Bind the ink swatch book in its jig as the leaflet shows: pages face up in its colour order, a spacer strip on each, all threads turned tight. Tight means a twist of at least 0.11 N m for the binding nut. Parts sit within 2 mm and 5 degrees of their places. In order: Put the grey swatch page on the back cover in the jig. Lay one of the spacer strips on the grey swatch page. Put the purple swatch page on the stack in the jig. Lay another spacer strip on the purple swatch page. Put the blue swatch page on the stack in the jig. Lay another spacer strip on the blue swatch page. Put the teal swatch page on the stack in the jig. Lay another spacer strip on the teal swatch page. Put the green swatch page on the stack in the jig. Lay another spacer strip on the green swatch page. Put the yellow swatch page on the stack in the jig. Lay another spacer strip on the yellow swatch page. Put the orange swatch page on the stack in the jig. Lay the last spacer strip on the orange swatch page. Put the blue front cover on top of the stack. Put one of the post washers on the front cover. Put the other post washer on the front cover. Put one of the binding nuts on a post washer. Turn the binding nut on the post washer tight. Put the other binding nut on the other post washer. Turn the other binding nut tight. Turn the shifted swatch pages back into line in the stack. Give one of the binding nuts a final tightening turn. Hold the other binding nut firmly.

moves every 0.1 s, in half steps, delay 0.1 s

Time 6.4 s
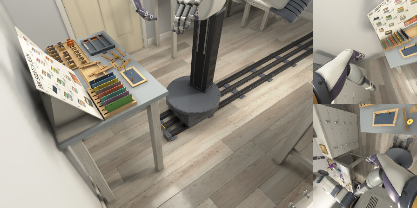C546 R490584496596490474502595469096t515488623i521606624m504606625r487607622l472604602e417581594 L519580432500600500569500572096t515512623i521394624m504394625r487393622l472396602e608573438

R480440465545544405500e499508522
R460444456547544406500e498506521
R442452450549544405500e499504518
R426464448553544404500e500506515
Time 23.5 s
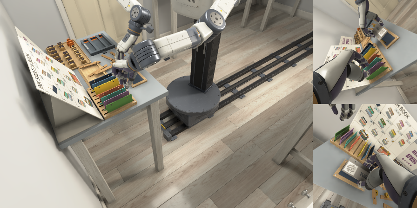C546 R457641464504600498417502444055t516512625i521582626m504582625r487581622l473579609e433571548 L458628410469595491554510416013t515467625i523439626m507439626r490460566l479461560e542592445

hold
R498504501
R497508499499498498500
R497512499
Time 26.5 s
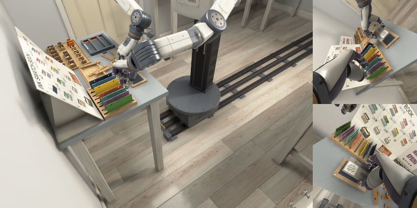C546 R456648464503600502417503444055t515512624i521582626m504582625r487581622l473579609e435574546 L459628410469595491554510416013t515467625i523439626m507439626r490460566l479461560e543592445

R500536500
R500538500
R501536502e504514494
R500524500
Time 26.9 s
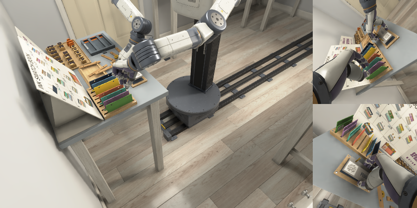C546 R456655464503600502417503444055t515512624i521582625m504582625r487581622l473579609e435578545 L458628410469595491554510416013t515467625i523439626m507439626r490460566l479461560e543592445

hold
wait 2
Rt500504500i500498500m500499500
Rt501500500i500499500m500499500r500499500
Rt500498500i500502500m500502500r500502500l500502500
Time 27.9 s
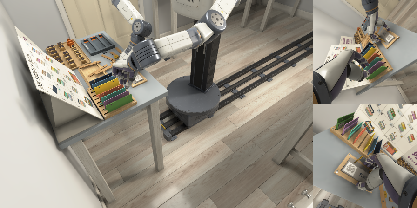C546 R456656463503600502417503444072t515503625i521591625m504590625r487590622l472590609e436578544 L459628410469595491554510416013t515467625i523439626m507439626r490460566l479461560e543592445

hold
Rl500501500
Rl500501500
R500488500l500502499
R500466500
R500448500
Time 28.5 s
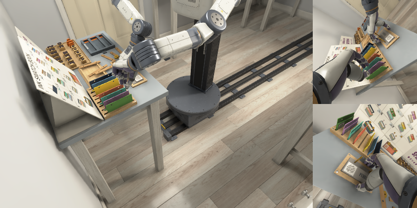C546 R456655463503600502417503444074t515502624i521591625m504591625r487592622l473591608e435577545 L458628410469595491554510416013t515467625i523439626m507439626r490460566l479461560e543592445

R500442500
R500442500l499503499
R500442500e501464506
R500454500
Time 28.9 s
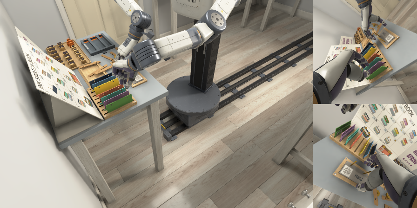C546 R456643463503600502417503444074t515502624i521591625m504591625r487592622l473591609e435571547 L459628410469595491554510416013t515467625i523439626m507439626r490460566l479461560e543592445

R500476500
hold
R500500500
hold
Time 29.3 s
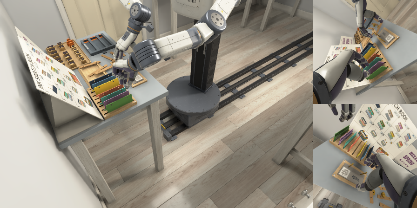C546 R456639463502600502417503444074t515502624i521591625m504591625r487592622l473592608e435569547 L459628410469595491554510416013t515467625i523439626m507439626r490460566l479461560e543592445

Rm500499500
Rt499497500i498504501m500487497r500493499l500501500
Rt499492500i496509500m501465482r500471491l502482502
Rt500488499i495512499m502459463r502452468l506455490
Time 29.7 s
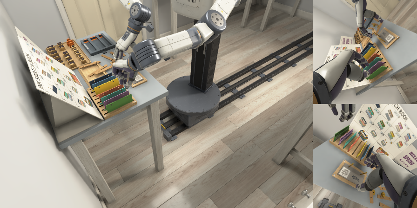C546 R456639464503600502417503444073t515500624i520595626m504582623r487587621l473591608e435569547 L459628410469595491554510416013t515467625i523439626m507439626r490460566l479461560e543592445

Rt500490498i496509498m502470455r503459454l507448464
Rr502480457l503470453
Rl501493467
Rt500499500m500499496r500500492l499503487
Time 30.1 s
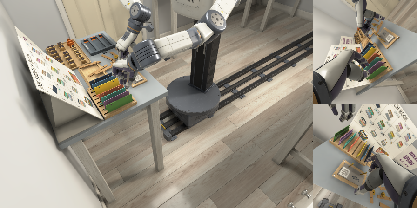C546 R456639464503600502417503444071t515489623i515605624m506544576r490540569l478538565e435569547 L459628410469595491554510416013t515467625i523439626m507439626r490460566l479461560e543592445

Rr500501497l500501496
Rl500501497
Rl501500498
hold
R484500518500496500500t501515501i500484500l501500499
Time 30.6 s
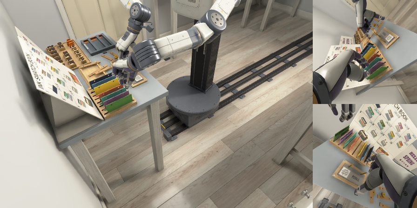C546 R456639463503600502417503444072t515488623i515606624m506544574r490541566l479539561e435569547 L459628410469595491554510416013t515467625i523439626m507439626r490460566l479461560e543592445

R453502552499490503500t501517499i500482498
R427504581499486503500t500514497i500485494e443492601
R421504591498486501500t500510491i501487483e446490613
R422504590498486501500t500511484i501489486
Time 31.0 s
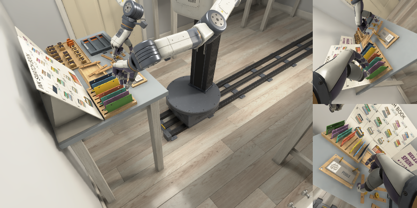C546 R444639477501600501422501437041t515507620i515582617m506544574r490541566l479539560e425568564 L458628410469595491554510416013t515467625i523439626m507439626r490460566l479461560e543592445

R423504588500486500500t501511486i501490491
R422504588500484500500t501511491i501490498
R420502589500484500500t501510498i501495500e480502625
R422504590498484501500t500504500i501495500e490504623
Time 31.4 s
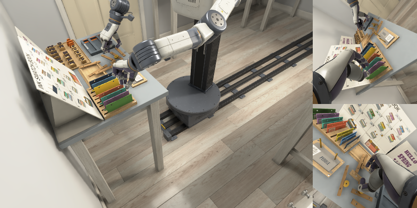C546 R428640495501600501430501429020t517521606i517570608m506544574r490541566l479539560e418569589 L458628410469595491554510416013t515467625i523439626m507439626r490460566l479461560e543592445

R425506587498486501500t500501500e498508617
R435520575499488503500t500500499
R452542555501490502500t500503500
R473562532
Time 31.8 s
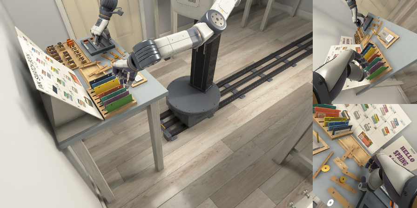C546 R415644510499600500436499423017t517524606i518568608m506543574r490541566l479539560e418572608 L459628410469595491554510416013t515467625i523439626m507439626r490460566l479461560e543592445

R488570512500498500500t500502499i500497499m500500499r500500499l500500499
R496558502t501502500i500499500m500500501r500499500
R500530500t500501499i500498499m500500499r500500499
R500506500t500501500i500501500m500500501r500500501
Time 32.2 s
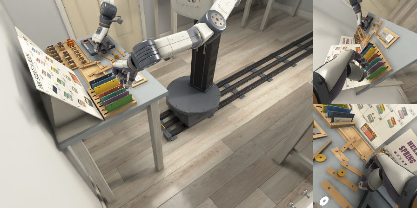C546 R413655511500600500437500422013t517526606i518566607m506543574r490540565l479539559e418577609 L458628410469595491554510416013t515467625i523439626m507439626r490460566l479461560e543592445

hold
hold
R503518497
R505534496e498508481
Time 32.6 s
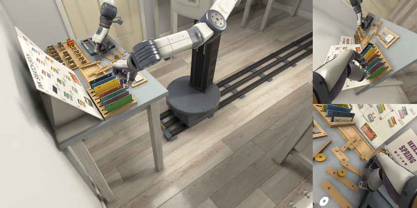C546 R413656511499600500437499422013t517527606i518567607m506543575r490540566l479539559e418578608 L459628410469595491554510416013t515467625i523439626m507439626r490460566l479461560e543592445

R505538496e497508484 L500500500
R501528497e499510487
R500522500e499514494
R501520502e499512498
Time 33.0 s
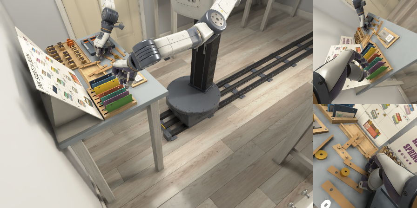C546 R414663511500600500437500422013t517527606i518567607m506543575r490540566l479539559e417580606 L459628410469595491554510416013t515467625i523439626m507439626r490460566l479461560e543593445

hold
R500504500
hold
hold
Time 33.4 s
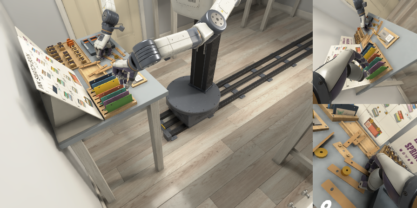C546 R414664511499600500437499422013t517527606i518567607m506543575r490540566l479539559e417581605 L459628410469595491554510416013t515467625i523439626m507439626r490460566l479461560e543592445

Rt500505501i500496501
hold
Ri500496500
Ri501495500
Rt501502499i501495500
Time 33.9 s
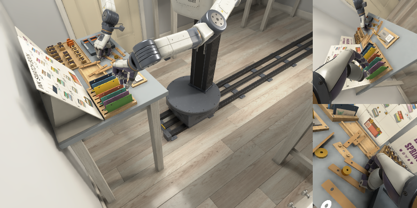C546 R414663511499600500437499422007t517531607i518563608m506543575r490540566l479539559e417581605 L459628410469595491554510416013t515467625i523439626m507439626r490460566l479461560e543592445

R500502500i501495500
Rt501498500i500499500
Rt500502498i500497498m500500498r500500499
Rt501506497i501494497m500500497r500500497l500500497
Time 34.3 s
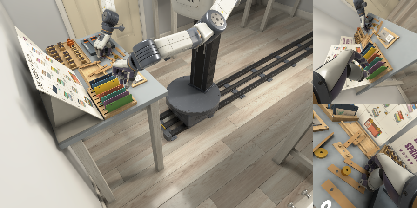C546 R414664511499600500437499422005t518531607i519559608m506543575r490540566l479539559e417581605 L459628410469595491554510416013t515467625i523439626m507439626r490460566l479461560e543592445

R500502500t500509496i501493496m500500497l501500497
R500502500m500500497r500500497
Rt500509497i501491496m500500497r500500497l501501498
Rm500500497l500500498
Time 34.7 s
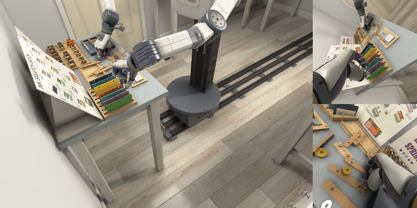C546 R414664511499600500437499422003t518533606i518559607m506543571r490540563l479540556e417581605 L459628410469595491554510416013t515467625i523439626m507439626r490460566l479461560e543592445

Rm500500497r500500497l500500498
Ri502490495m500500497r500500497l500500498
hold
Rm500500497r500501497l500501498
